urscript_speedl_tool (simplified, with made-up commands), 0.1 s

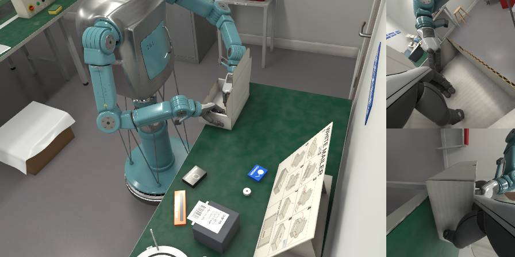R 14 1052 1108, 64 71 -29, 43 -1 90, 3, tips 13 39 122, 21 57 123, 3 58 124. L 60 1062 1252, 6 100 -3, 38 1 93, 38, tips 15 -20 124, 21 -73 126, 4 -73 126. Base. Camera 1880, -7 69 72, 99 10 0

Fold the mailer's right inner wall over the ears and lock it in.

right: speedl(in_tool([-0.034, -0.001, -0.036, 0.00, 0.00, 0.00]), a=5)
right: rq_move(255)
right: set_thumb([0.000, 0.000, 0.000])
right: set_index([0.000, 0.000, 0.000])
right: set_middle([0.000, 0.000, 0.000])
left: speedl(in_tool([-0.007, -0.003, -0.138, 0.14, -0.07, -0.24]), a=5)
left: rq_move(146)
left: set_thumb([0.000, 0.000, 0.000])
left: set_index([0.000, 0.000, 0.000])
left: set_middle([0.000, 0.000, 0.000])
set_base([0.000, 0.000, 0.00])
